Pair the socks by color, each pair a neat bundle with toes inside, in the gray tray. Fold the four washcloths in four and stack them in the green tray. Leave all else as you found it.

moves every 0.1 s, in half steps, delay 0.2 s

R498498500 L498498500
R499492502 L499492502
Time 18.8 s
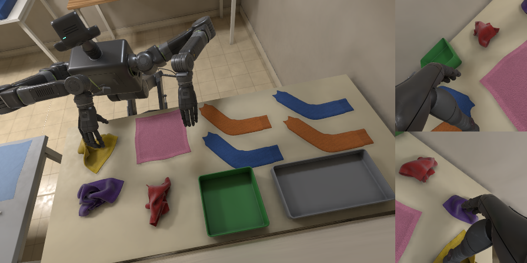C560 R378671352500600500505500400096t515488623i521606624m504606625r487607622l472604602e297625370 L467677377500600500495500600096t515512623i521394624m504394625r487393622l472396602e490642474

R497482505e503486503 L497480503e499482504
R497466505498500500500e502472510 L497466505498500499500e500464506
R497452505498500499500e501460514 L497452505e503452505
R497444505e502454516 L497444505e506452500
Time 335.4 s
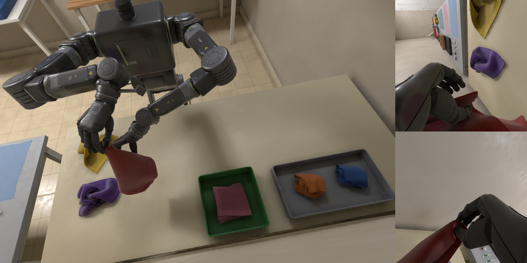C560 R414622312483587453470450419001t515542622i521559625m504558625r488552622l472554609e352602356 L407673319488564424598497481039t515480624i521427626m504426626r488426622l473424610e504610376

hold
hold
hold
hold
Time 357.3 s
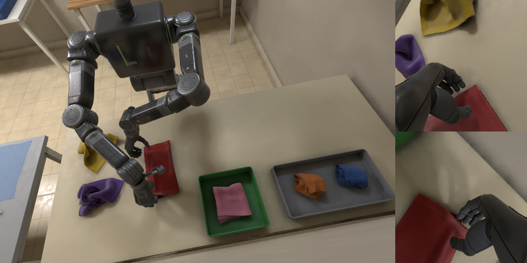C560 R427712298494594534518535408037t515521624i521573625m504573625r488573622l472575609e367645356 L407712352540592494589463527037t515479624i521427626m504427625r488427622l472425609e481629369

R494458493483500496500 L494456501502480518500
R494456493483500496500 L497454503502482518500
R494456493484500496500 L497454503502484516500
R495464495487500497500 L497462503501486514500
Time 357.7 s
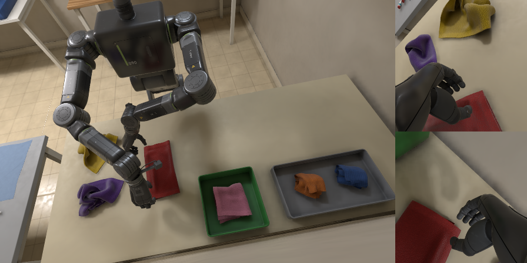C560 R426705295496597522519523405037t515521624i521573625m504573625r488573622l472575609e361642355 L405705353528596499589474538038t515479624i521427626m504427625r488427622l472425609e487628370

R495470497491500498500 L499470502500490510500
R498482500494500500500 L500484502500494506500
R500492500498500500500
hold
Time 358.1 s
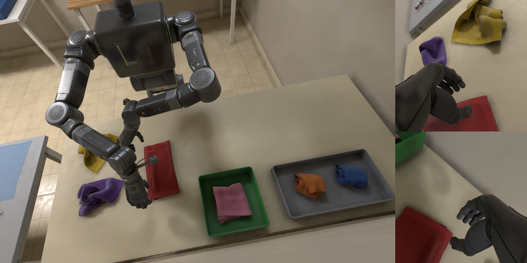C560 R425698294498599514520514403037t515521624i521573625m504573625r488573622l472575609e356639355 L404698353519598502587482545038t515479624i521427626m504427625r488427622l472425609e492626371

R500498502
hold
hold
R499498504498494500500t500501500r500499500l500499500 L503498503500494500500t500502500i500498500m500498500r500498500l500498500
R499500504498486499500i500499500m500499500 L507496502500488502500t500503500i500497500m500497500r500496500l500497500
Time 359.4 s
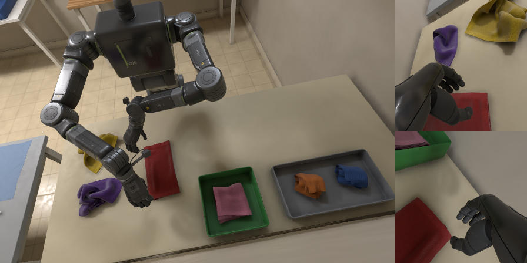C560 R424699295496600509550509414035t515522624i521572625m504572625r488572622l472574609e350640356 L409697354513599505573487567043t514482624i521424626m504424625r488423622l472422609e497627372

R498504509495460497500 L519496503498470507500
R498504509495460497500 L519496503498470507500
R498504507495462497500 L518498506499470504500
R498506507497464497500 L516498504499470504500t501501500i500499500m500499500r500499500l500498500
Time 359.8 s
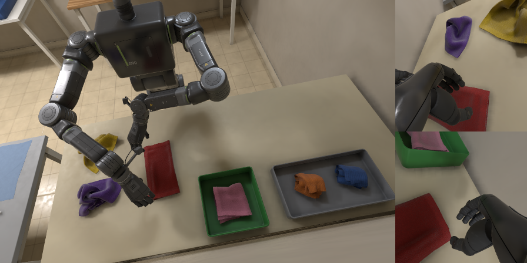C560 R424700296496600505572506431035t515522624i521572625m504572625r488572622l472574609e346641357 L412697354507600506558491581044t514482624i521424626m504424625r488423622l472422609e501630374

R498508507497466497500 L514498505497470503500e502506501
R498508507497470497500 L514498505497472503500
R500512508497474497500 L514500505494470501500t500501500
R500518508499474496500 L514504505494468501500
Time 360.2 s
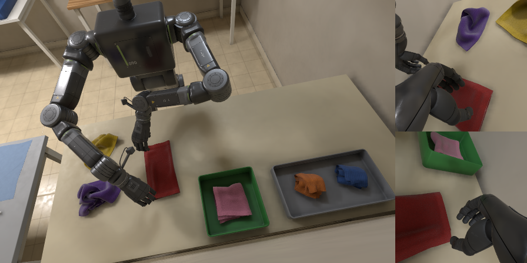C560 R423702297498600502587503450035t515522624i521572625m504572625r488572622l472574609e345644358 L415697354503600506540493591045t515483624i521423626m504423625r488422622l472420609e502632375

R502522508499474496500 L512506505494466500500
R500524506499474496500 L512508505494466500500
R500526506499474496500 L514508505494466500500
R500526508499472496500 L514508505494466500500e481516497
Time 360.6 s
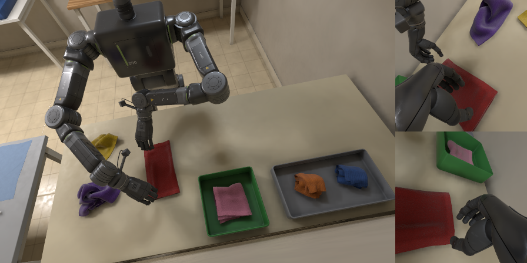C560 R424706298500600501594500467035t515522624i521572625m504572625r488572622l472574609e346648359 L418698355502600503519497598046t515483624i521423626m504423625r488422622l472420609e501635375

R502526508499474496500 L512508505494466500500e478514495
R501524506497476497500 L510508506494468501500
R501522506497478497500 L510508506494472501500
R499520504499480496500 L509506504496476499500
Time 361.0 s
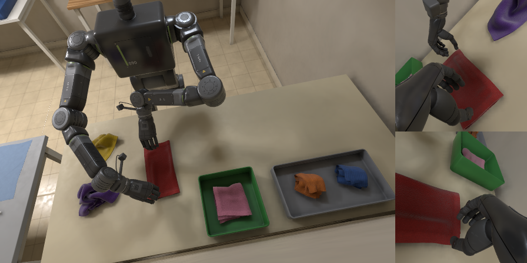C560 R424712299503600500599497484035t515522624i521572625m504572625r488572622l472574609e350652359 L420700355501600499495501600046t515483624i521423626m504423625r488422622l472420609e497639374

R501516506500484498500 L507504502496480499500
R501512504500488498500 L505504503498484500500
R501506504 L503502503498492500500
hold
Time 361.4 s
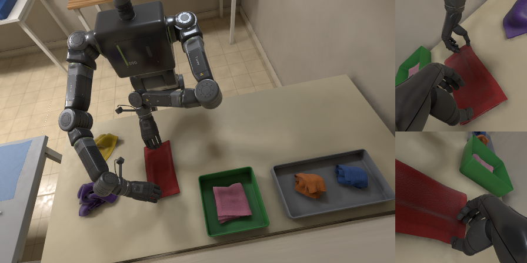C560 R424716300505600500600495497035t515522624i521572625m504572625r488572622l472574609e355654360 L422701356501600496479504598046t515483624i521423626m504423625r488422622l472420609e494643374

hold
R500496502
hold
R500498502
R500500502
R500504502
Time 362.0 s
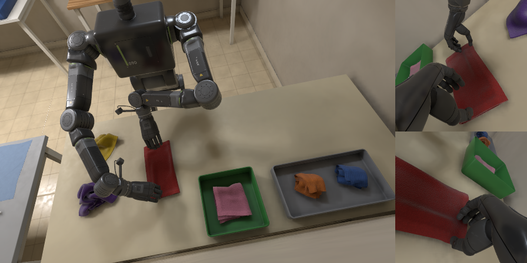C560 R424717300506600500600494499035t515522624i521572625m504572625r488572622l472574609e356655360 L422702356501600495477505597046t515483624i521423626m504423625r488422622l472420609e493644374

R502504501
R503504503
R501504504
R500506502
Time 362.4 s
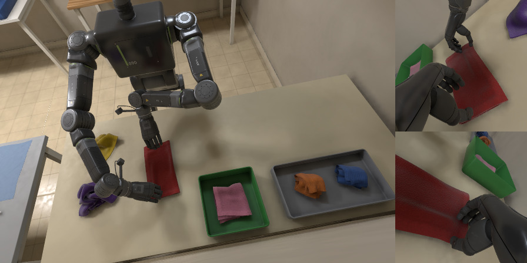C560 R424718300506600500600494499035t515522624i521572625m504572625r488572622l472574609e357655360 L422702356501600495477505597046t515483624i521423626m504423625r488422622l472420609e493644374

R500506502
R500504502
R500504502
Rt500504500i500498500r500496500l500496500
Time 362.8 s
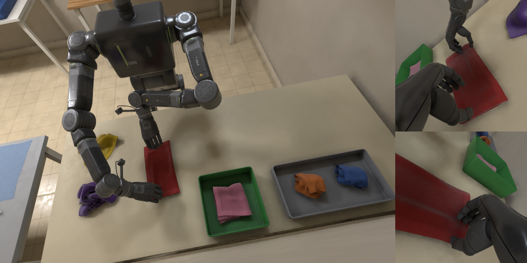C560 R424719300506600500600494499035t515522624i521571625m504572625r488572622l472574609e357656360 L422702356501600495477505597046t515483624i521423626m504423625r488422622l472420609e493644374

R501504504t501513498i500493499m500497500r500494500l500494500
R503504503t502524493i499488497m500494498
Rt503530489i499483495m500491498r500496500l500496500
R502504501i499486496m500492498r500496500l500496500
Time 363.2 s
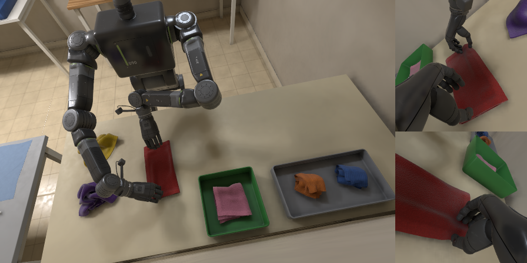C560 R425719300506600500600494499024t516530623i521568625m504569625r488568622l472570609e358656360 L422702356501600495477505597046t515483624i521423626m504423625r488422622l472420609e493644374

R500504502t501513495i500489497m500494499r500496500l501496500
R500504502500500500500t501513495i500488497m500494499r500496500l501496500
R500504502t501514494i500488496m500494499r500497500l500497500
R503504503t502516493i500486496m500493499r500496500l500496500
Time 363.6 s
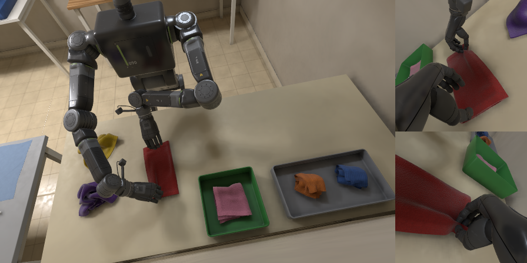C560 R425719300506600500600494499003t517544619i521561624m504563623r488563622l472565609e359656360 L422702356501600495477505597046t515483624i521423626m504423625r488422622l472420609e493644374

R505506503
Rt501517492i499485495m501493498r500497500l500497500
R503504503500500500500t501519491i499485494m501493498r500497500l500497500
R503504503i499485494
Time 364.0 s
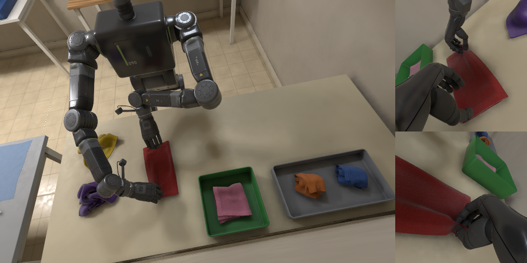C560 R426719299507600500600493499001t517544620i521560624m504560624r488558622l472561609e359656360 L422702356501600495477505597046t515483624i521423626m504423625r488422622l472420609e493644374

R505506503i499484494
Rm500493498
R505504503r500499500l500499500
R503504503500500500500t502520491i500483494
Rt502520490r500499500l500499500
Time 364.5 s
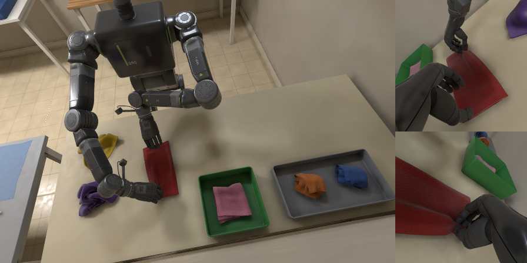C560 R426719299507600500600493499000t517544621i521560625m504559624r488556622l472558609e360656360 L422702356501600495477505597046t515483624i521423626m504423625r488422622l472420609e493644374

Rt502521490m500493498r500499500l500499500
Ri498483493m500492497r500498500l500499500
Rt501522489l500499500
Ri498482493l500499500
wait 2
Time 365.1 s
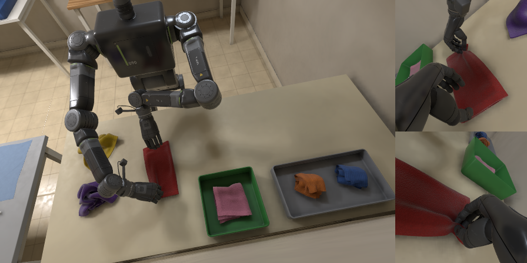C560 R427719299508600500600492499000t517544621i522559625m503557624r488553622l472555609e360656360 L422702356501600495477505597046t515483624i521423626m504423625r488422622l472420609e493644374

R503498503t502523489m501492497r500499500l500499500
R505488505
R510478506
R512470505t502523488i498481492m501492496r500499500l500499500
R514466505500500498500
R514464505t501523488
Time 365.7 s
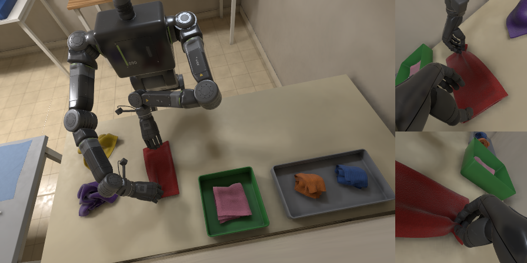C560 R428717300507600500600493499000t518544622i522559626m504557625r488552622l472555609e359655360 L422702356501600495477505597046t515483624i521423626m504423625r488422622l472420609e493644374

R518466506501500496500
R524466506501498496500
R529468509500498494500
R533466510499500494500
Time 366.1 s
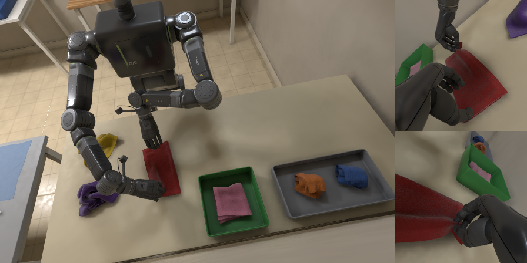C560 R431711300509600500600491499000t518544622i524558626m505557625r488552622l472554609e358653359 L422702356501600495477505597046t515483624i521423626m504423625r488422622l472420609e493644374

R529472509
R522476507499500496500
R514486505
hold
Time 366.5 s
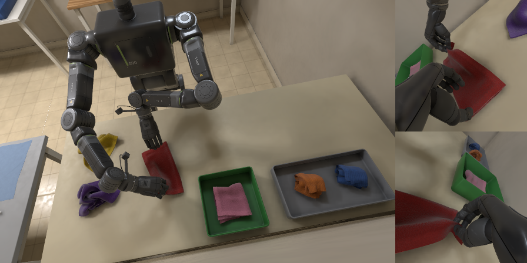C560 R437705302512599500599488499000t518544622i524558626m505557625r488552622l472554609e359652359 L422702356501600495477505597046t515483624i521423626m504423625r488422622l472420609e493644374

hold
hold
hold
R494504500
R484512496500500502500
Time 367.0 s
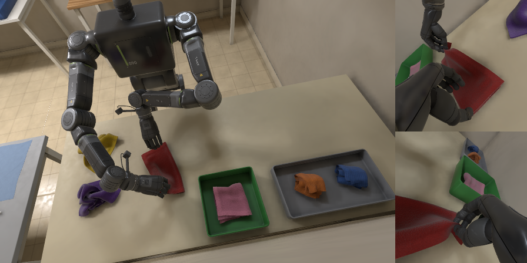C560 R439703302513599500599487500000t518544622i524558626m505557625r488552622l472554609e360652359 L422702356501600495477505597046t515483624i521423626m504423625r488422622l472420609e493644374

R477518491501500504500
R475520490501500504500
R473520490501500504500
R473522492499500504500
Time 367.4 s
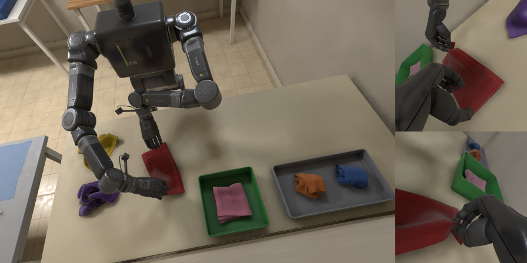C560 R435706301512599500599488499000t518544622i524558626m505557625r488552622l472554609e360652359 L422702356501600495477505597046t515483624i521423626m504423625r488422622l472420609e493644374

R476522494499500504500
R479520497499502504500
R481520499499502504500
R484520500499500504500
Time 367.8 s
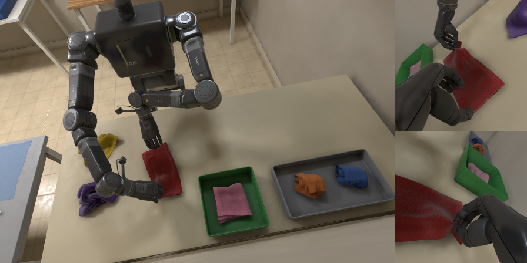C560 R431711299510600500600490499000t518544622i524558626m505557625r488552622l472554609e360653359 L422702356501600495477505597046t515483624i521423626m504423625r488422622l472420609e493644374

R485520499501500504500
R487518499501500504500
R487516499
R490510500
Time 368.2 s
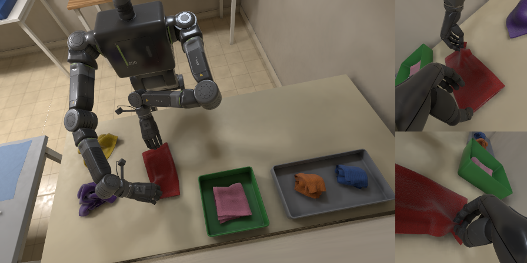C560 R427716298507600501600493499000t518544622i524558626m505557625r488552622l472554609e360654360 L422702356501600495477505597046t515483624i521423626m504423625r488422622l472420609e493644374

R496504501
R499500502
hold
Rm500492497
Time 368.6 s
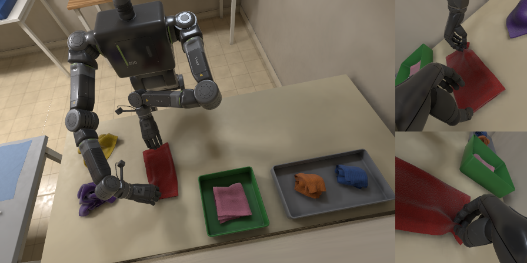C560 R425718298506600501600494499000t518544622i524558626m505556624r488552622l472554609e361655360 L422702356501600495477505597046t515483624i521423626m504423625r488422622l472420609e493644374

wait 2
R500500502
R500502502
R500502502
R500502502
hold
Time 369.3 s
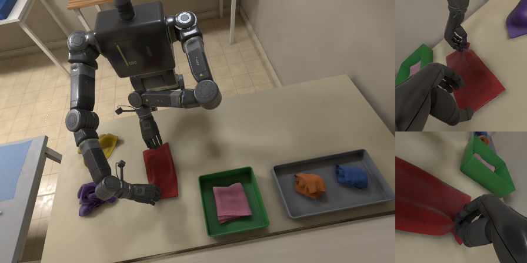C560 R425718298506600501600494499000t518544622i524558625m504556625r488552622l472554609e361655360 L422702356501600495477505597046t515483624i521423626m504423625r488422622l472420609e493644374

R501500504t500521490i496483494m500493497
R505496503t499509496i496491496m500498498r500504500l500504500
R507494502t497493501i498501499m500505500r500508500l500509500
R509494502t498487503i498505500m500508501r500507499
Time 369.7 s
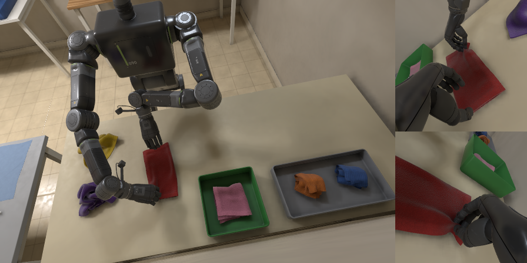C560 R425718298506600501600494499000t518544622i524558626m504556625r488552622l472554609e362655360 L422702356501600495477505597046t515483624i521423626m504423625r488422622l472420609e493644374

R509496502t498487503i499503500m500506501r500507500l500507500
R509496502t499488502i499506501m500507501r500508500l501507500
R507496502t500495500i500504500
R507498502t500495500i500506500m500508500r500507500l500506500
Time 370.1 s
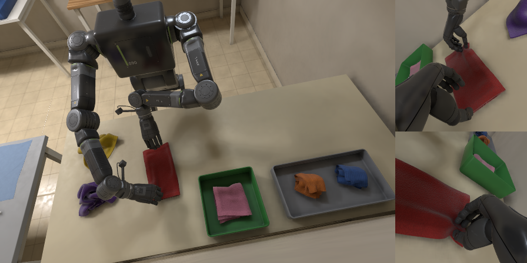C560 R426718298506600501600494499014t515533624i521562625m504562625r488560621l472563609e363655360 L422702356501600495477505597046t515483624i521423626m504423625r488422622l472420609e493644374

R507498502t500498500i500503500m500503500r500503500l500503500
R507498502t500495500i500506500m500505500r500506500l500506500
R507496502i500504500m500503500r500503500l500504500
R509498502t500494500i500506500m500505500r500506500l500506500
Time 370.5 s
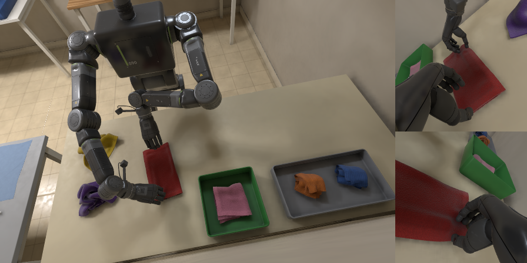C560 R428718298506600501600494499027t515526625i521567626m504569625r488568621l472570609e364655360 L422702356501600495477505597046t515483624i521423626m504423625r488422622l472420609e493644374

R509498502t500497500i500503500m500502500r500502500l500502500
R509498502t500494500i500506500m500505500r500506500l500505500
R507496502t500496500i500503500m500503500r500503500l500503500
R507496502t500494500i500506500m500506500r500506500l500506500
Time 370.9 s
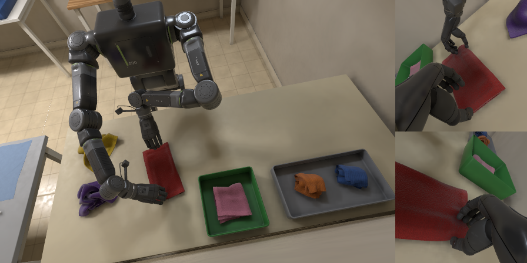C560 R429718298506600501600494499037t515521625i521573626m504573625r488574621l472576609e366655360 L422702356501600495477505597046t515483624i521423626m504423625r488422622l472420609e493644374

R507498502t500497500i500503500m500503500r500503500l500503500
R507498502t500494500i500506500m500506500r500506500l500506500
R507498502t501497500i500503500m500503500r500503500l500503500
R507498502t501494500i500506500m500506500r500506500l501503500
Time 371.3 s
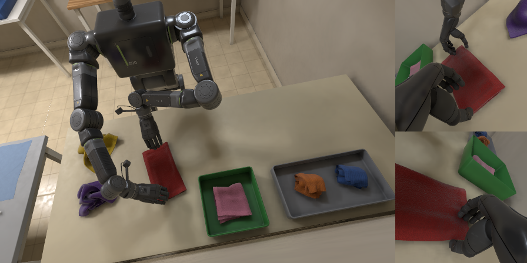C560 R431718298506600501600494499049t514515625i521579626m504579625r488579621l472582609e367654360 L422702356501600495477505597046t515483624i521423626m504423625r488422622l472420609e493644374

R507498502t500496500i500503500m500503500r500503500l500503500
R507496502t500493500i500506500m500506500r500506500l500506499
R507496502t500496500i500503500m500504500r500503500l500504500
R509498502t500494500i500506500m500506500r500506500l500504499
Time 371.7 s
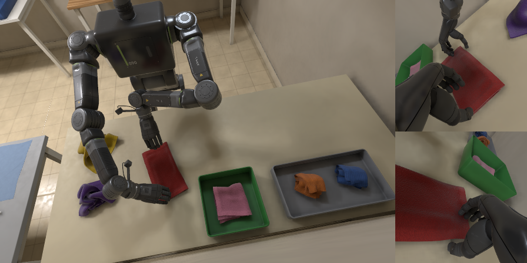C560 R432718298506600501600494499060t515509625i521584626m504584625r487585621l473587609e368654360 L422702356501600495477505597046t515483624i521423626m504423625r488422622l472420609e493644374

Rl500503499
Rm500503500
hold
hold
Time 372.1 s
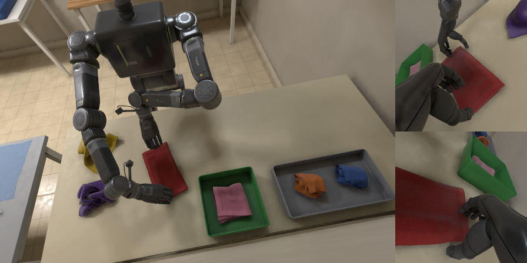C560 R434718298506600501600494499073t515503625i521591626m504590625r487591621l472591608e370654360 L422702356501600495477505597046t515483624i521423626m504423625r488422622l472420609e493644374

R499490502500502502500t500501500i500498500m500497500r500497500l500497501
R498484500499506502500t500503500i500496500m500495500r500495500l500495502
R496476499498508500500i500496500m500495500r500495500l500497501
R494474501500510500500t500503500i500496500l500497501
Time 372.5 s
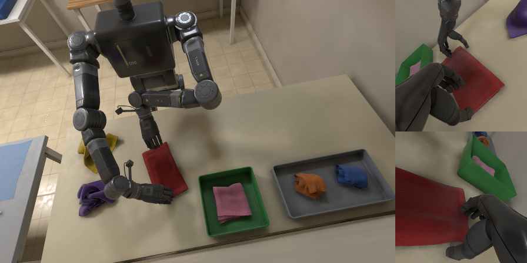C560 R434718298505600501600495498074t515502625i521591626m504591625r487592621l472593608e370654360 L422702356501600495477505597046t515483624i521423626m504423625r488422622l472420609e493644374

R494468500500510500500t500503500r500498500
R494468500498512500500t500503500
R492470500498512500500i500499500m500498500l500501499
R490472500500512500500t500510500i500494500m500496500r500494500l500495499
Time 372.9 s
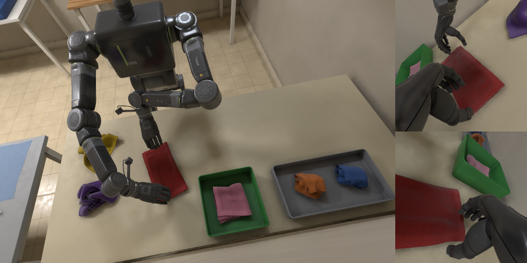C560 R433713297505600500600495492065t515506625i521586626m504586625r487587621l472587610e364653359 L422702356501600495477505597046t515483624i521423626m504423625r488422622l472420609e493644374

R489472497500520500500t500503500i500496500m500495500r500495500l500500499
R487474497500532502500t500503500i500495500m500495500r500495500l500498499
R483476496501538504500t500503500i500496500m500495500r500497500l500498499
R479476497502538501500m500497500l500496500
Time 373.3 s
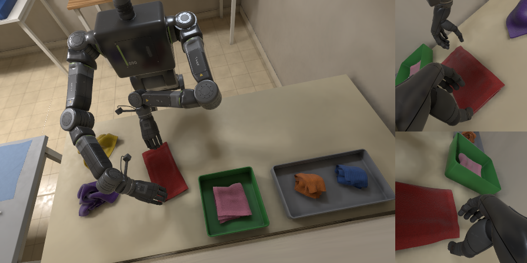C560 R431707296505600499598495482054t515512625i521581626m504582625r488582621l473583610e357652359 L422702356501600495477505597046t515483624i521423626m504423625r488422622l472420609e493644374

R474476494502538501500t500500499i500499500m500499500e459480500
R472478495502538501500t500510498i500494499m500497499r500499500
R469476493500536502500t500501500i500500499m500499500
R470478495500534502500i500501500m500501500
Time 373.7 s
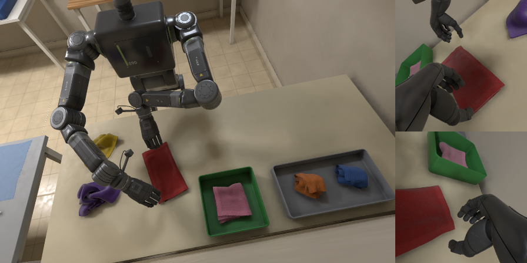C560 R426703295503600499590497457048t515515625i521578626m504578625r488579621l473580609e348650359 L422702356501600495477505597046t515483624i521423626m504423625r488422622l472420609e493644374

R468478494500532502500
R468480494500530502500t500499500m500501500
R468480494502528501500
R470482495502526501500
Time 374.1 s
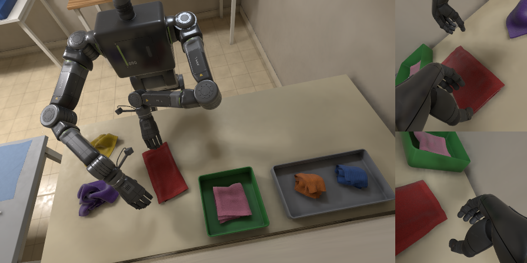C560 R420699293501600499577499436046t515516625i521577625m504578625r488578621l473580609e341646359 L422702356501600495477505597046t515483624i521423626m504423625r488422622l472420609e493644374

R474484494500522502500
R478486495500520502500
R483486498500516500500
R487488499500512500500
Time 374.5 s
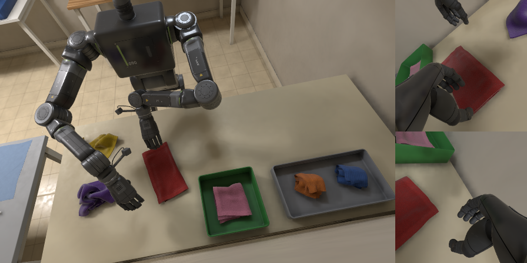C560 R414696292500600500564500423047t515516624i521578625m504578625r488578621l473580609e337645360 L422702356501600495477505597046t515483624i521423626m504423625r488422622l472420609e493644374

R492492500500508500500
R498496500
hold
hold
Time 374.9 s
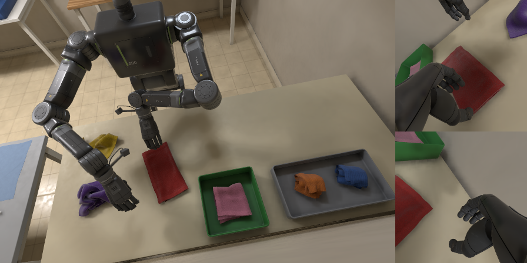C560 R411694291500600500557500418047t515516624i521578625m504578625r488578621l473580609e336644360 L422702356501600495477505597046t515483624i521423626m504423625r488422622l472420609e493644374

hold
hold
R483494504498496500500t500502500i500498500m500498500r500497500l500498500 L502500500500498500500
R465490507498494499500t500504500m500499500e466490511 L503504495500496500500
R445486510495490497500t501513498i500494499m500497499r500498500l500498500 L502508491500494500500
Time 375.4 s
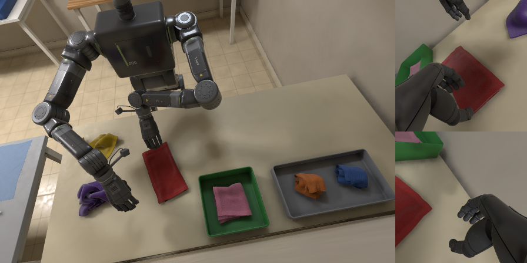C560 R410694291500600500557500418047t515516624i521577625m504578625r488578621l473580609e336644360 L422702356501600495477505597046t515483624i521423626m504423625r488422622l472420609e493644374

R435482510495488497500t500502500i500499500m500499500 L501510489500494500500
R425482513495488497500t500497500m500499500 L503510489498494500500
R418480512495488495500 L503512489498492500500
R415482513495486495500 L503512489500492500500
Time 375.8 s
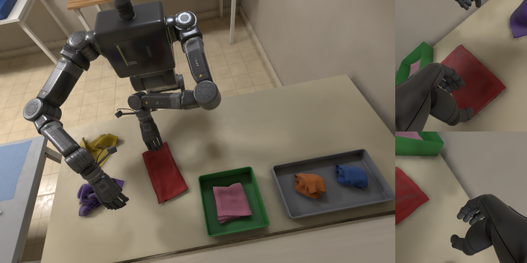C560 R401692292501600498562497421035t516524624i521573625m504576625r488576621l473578609e326642364 L422703354502600496474505596046t515483624i521423626m504423625r488422622l472420609e493645374

R411482514494484493500 L503512489500492500500
R413482513494484493500 L503512489498492500500
R413484515495484495500t500501500i500499500m500499500r500499500l500499500 L504514491498492500500e492504500
R419490514495484495500t500504500i500498500 L503514495500492500500
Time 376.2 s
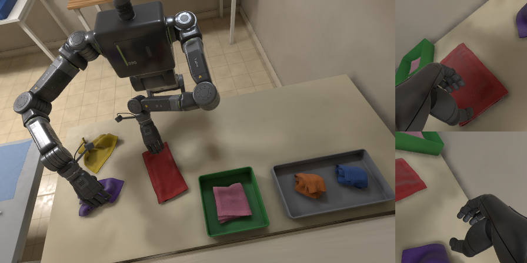C560 R381688294506600493570491429041t515519624i521575625m504576625r488576621l473578609e313641372 L423706351502600495468505595046t515483624i521423626m504423625r488422622l472420609e492646375

R423494513495486495500t500501500i500499500 L502512500500492500500
R423500515495486495500t500504500i500497500m500499500 L502514501
R424502517497484495500t500499500i500501500 L502512501500496500500
R420506518497482495500i500501500 L502514501500496500500
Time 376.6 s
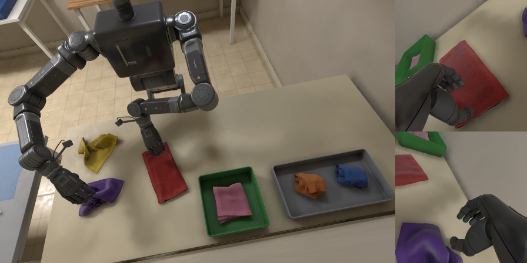C560 R365687296511599490576485437038t515521624i521573625m504575625r488575621l472577609e303641381 L423710350502600495463505593046t515483624i521423626m504423625r488422622l472420609e490648375

R420508518496482493500e478500528 L502514501500496500500
R420510518496484493500 L502516501500496502500
R424510517497484495500 L500514502
R432510517495484495500 L500512502500496500500
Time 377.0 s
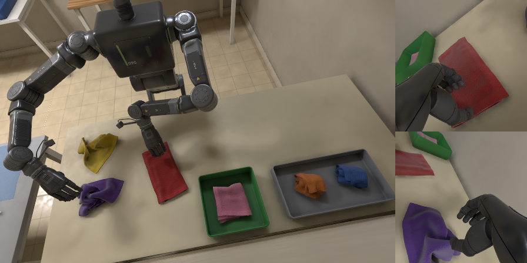C560 R349689300517598489582480446039t515520624i521574625m504574625r488575621l472577609e298641388 L423713350502600496460505592046t515483624i521423626m504423625r488422622l472420609e489650375

R440510515495486495500 L502512501
R450508513497488497500 L502510501500498500500
R463504509499490496500 L502508501
R481502507 L500502502500498500500
